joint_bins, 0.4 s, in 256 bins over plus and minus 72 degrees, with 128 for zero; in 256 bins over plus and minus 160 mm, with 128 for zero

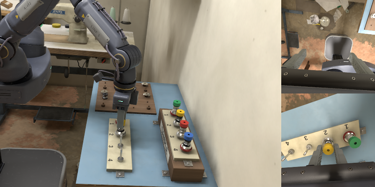R joints 0 42 -44 79 13 56 154, 494 -448 917, 0 0 -100, 22 98 0, 29. L joints -21 1 -4 105 -19 81 21, 356 206 1123, 0 0 -100, 0 -100 0, 110. Torso joints 530. Base. Camera 430 -1270 1451, 13 88 -46, 99 -9 11

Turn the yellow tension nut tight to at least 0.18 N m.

139 122 149 128 110 126 64 84 128 128 128 128 128 128 128 255 129 128 128 128
